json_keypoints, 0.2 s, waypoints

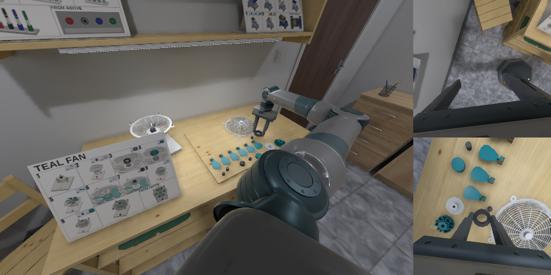R 218 -838 62, 0 -1 -100, 98 -18 0, 51. L 378 531 386, 0 0 -100, 0 -100 0, 128. Base. Head -56 40. Camera 99 -71 607, 43 -63 -64, -83 -56 0
{"right": {"points": [218.2, -836.9, 182.0, 183.2, -831.2, 62.1, 252.5, -844.3, 61.9]}, "left": {"points": [377.9, 531.2, 506.4, 377.8, 457.2, 386.4, 377.7, 605.2, 386.4]}, "base": [0.0, 0.0, 0.000], "head": [-0.971, 0.699]}

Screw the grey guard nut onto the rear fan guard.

{"right": {"points": [266.1, -800.4, 209.9, 235.6, -799.2, 90.0, 296.1, -803.1, 89.8]}, "left": {"points": [378.0, 531.3, 506.2, 378.0, 457.1, 386.3, 377.9, 605.1, 386.2]}, "base": [-0.3, -0.4, 0.000]}
